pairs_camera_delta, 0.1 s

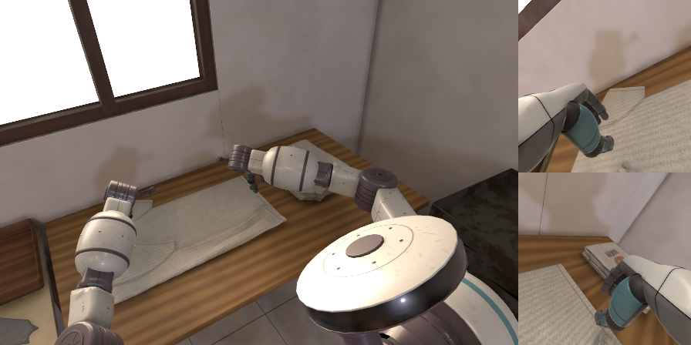R 3 46 1457, 8 75 66, 55 -59 60, 42, tips 22 27 153, 30 89 154, 6 90 154. L -486 170 1318, -4 76 65, 67 51 -55, 36, tips 22 -31 153, 30 -88 154, 6 -87 154. Base. Camera 962, -3 -81 -58

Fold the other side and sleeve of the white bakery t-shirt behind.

R: position x=-21 y=-7 z=+5 rotation rx=-2.7 ry=+3.9 rz=+4.7 grip=+3 thumb thumb_x=+0 thumb_y=-2 thumb_z=+1 index index_x=+0 index_y=+2 index_z=+1 middle middle_x=+0 middle_y=+0 middle_z=+1 | L: position x=+0 y=-9 z=+6 rotation rx=-2.9 ry=+0.1 rz=-2.6 grip=+3 thumb thumb_x=-1 thumb_y=+3 thumb_z=+1 index index_x=+0 index_y=-1 index_z=+1 middle middle_x=+0 middle_y=+0 middle_z=+0 | base forward=+0 left=+0 turn_left=+0.0
